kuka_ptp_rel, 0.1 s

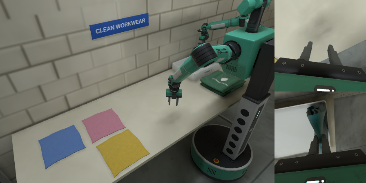R joints 95 46 -110 74 -88 78 -152, 695 -401 233, 0 -11 -99, 0 -99 11, 9. L joints 38 118 -88 131 76 -42 -24, 203 547 162, -1 0 -100, -70 -71 0, 43. Torso joints 755. Base. Camera -519 1326 1025, 69 -44 -58, -57 -82 -5

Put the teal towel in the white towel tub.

R: PTP_REL {A1 -0.57, A2 -1.61, A3 -0.60, A4 0.10, A5 -1.24, A6 -0.04, A7 2.12}
R: GRIP(6.4)
